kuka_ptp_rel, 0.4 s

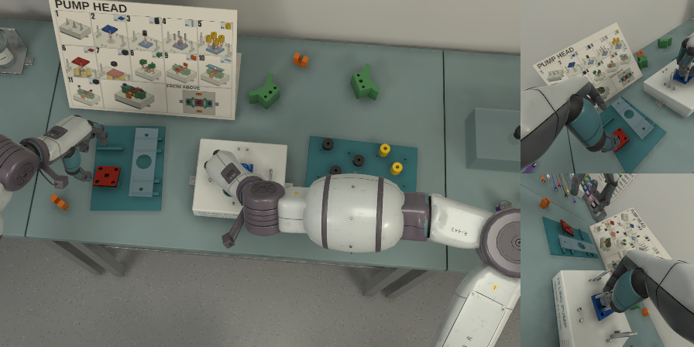R joints 145 28 -102 120 58 -59 56, 680 111 111, 26 -7 -96, 68 72 13, 0, tips 21 47 153, 25 69 155, 9 56 78. L joints -14 99 61 110 100 -60 18, 683 413 160, -5 -20 -98, -97 24 0, 43, tips 21 -15 153, 21 -101 154, 8 -55 93. Torso joints 291. Base. Camera 250 21 1437, 32 2 -95, 8 -100 1

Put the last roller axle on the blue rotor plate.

R: PTP_REL {A1 0.50, A2 0.26, A3 0.58, A4 -0.01, A5 1.06, A6 -0.25, A7 -0.65}
L: PTP_REL {A1 0.02, A2 -0.02, A3 0.01, A4 0.05, A5 -0.03, A6 -0.02, A7 0.05}
L: GRIP(43.1)
